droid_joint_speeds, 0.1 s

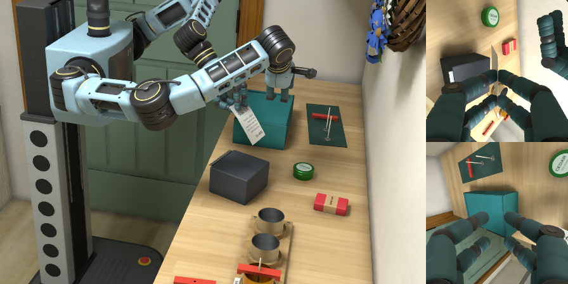R joints 96 28 -66 62 -67 87 -45, 586 -70 234, 7 66 -75, -7 -74 -67, 17, tips 19 -17 131, 19 16 131, -19 17 131, -19 -17 131. L joints 126 5 -100 99 -103 64 85, 484 -131 200, 68 -28 -68, 65 -20 73, 0, tips 19 6 131, 19 -5 131, -19 -5 130, -19 7 130. Torso joints 585. Base. Camera 673 -1438 785, -17 87 -47, 98 21 5

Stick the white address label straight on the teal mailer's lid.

[0.00, 0.00, 0.00, 0.00, 0.00, 0.00, 0.00, 0.84, 0.000, 0.000, 0.000, 0.000, 0.000, 0.000, 0.000, 0.000, 0.000, 0.000, 0.000, 0.000, 0.13, 0.75, -0.19, 0.56, 0.03, 0.03, 0.02, 1.00, 0.000, 0.000, 0.000, 0.000, 0.000, 0.000, 0.000, 0.000, 0.000, 0.000, 0.000, 0.000, -0.001, 0.000, 0.000, 0.00]
